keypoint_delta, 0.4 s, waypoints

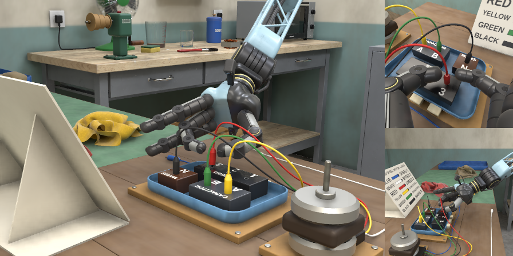R 34 256 832, -33 44 -83, -93 -2 36, 20, tips 0 -23 158, 30 122 159, 0 20 160, -30 125 157. Base. Camera 333, 0 25 97, 100 -1 0

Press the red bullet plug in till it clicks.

R500499502495500502506501498t500502500i500502498m500499500r500500499 B500500500
